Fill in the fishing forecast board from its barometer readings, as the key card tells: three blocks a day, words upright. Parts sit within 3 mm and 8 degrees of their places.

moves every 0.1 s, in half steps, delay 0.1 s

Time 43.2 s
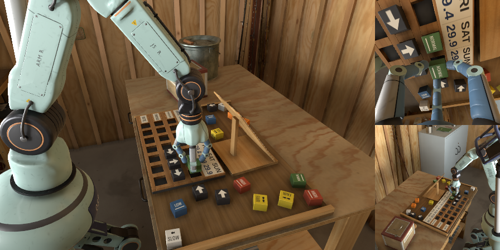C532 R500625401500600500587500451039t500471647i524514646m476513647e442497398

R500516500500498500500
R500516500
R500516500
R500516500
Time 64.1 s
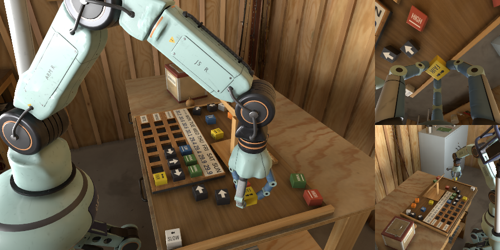C532 R529618362501600500554499416039t500473646i525514646m476513647e461509382

R411500562500426502500
R414500569500426502500
R415500571500426502500
R415500571500426502500
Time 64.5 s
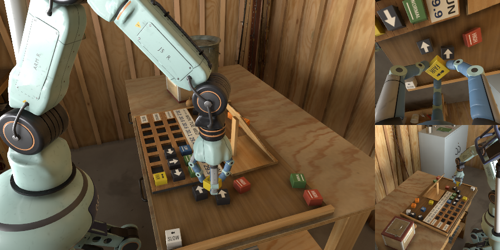C532 R509618375501600500590499457039t500473646i525514646m476513647e447499389

R414500569500428502500
R414500569500428502500
R416500569500428500500
R418502568500430500500
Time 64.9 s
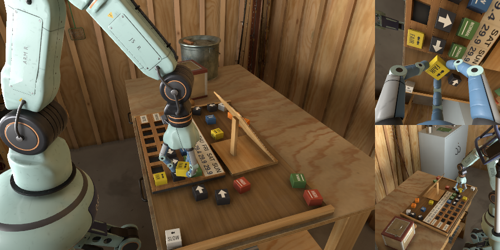C532 R490619390501600500599499511039t500473646i525514646m476513647e433493394

R421504563500440502500
R433508554500458502500
R451514541500476502500
R470520526
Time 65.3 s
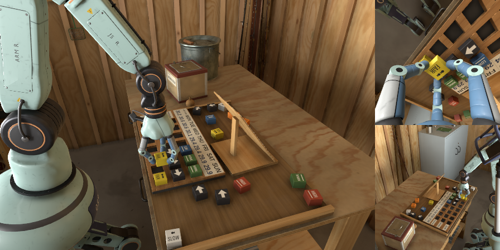C532 R475620403501600499587499549039t500473646i525514646m476513647e421489396

R483524515502498501500
R493520506
R499512502
R500506500
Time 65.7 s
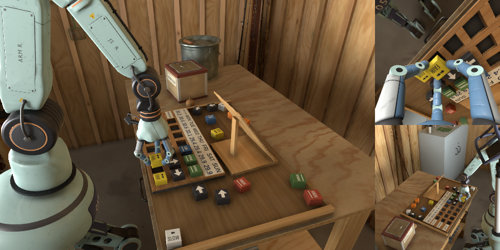C532 R471624406500600500586500551039t500473646i525514646m476513647e423489397

R500504500
hold
hold
Rm505496498
hold
